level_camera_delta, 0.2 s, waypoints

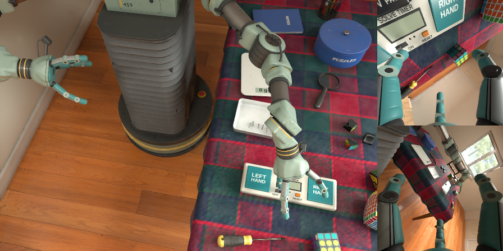R -348 768 665, 97 25 4, 14 -39 -91, 142, tips 0 -82 147, 71 41 147, -71 41 147. L 277 940 328, 25 80 -54, 96 -28 3, 137, tips 0 77 148, 66 -39 148, -66 -38 148. Camera 1045, -3 85 53, 100 4 0

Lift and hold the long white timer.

R500500500 L480500520509482511440t500486502i482511502m518510502
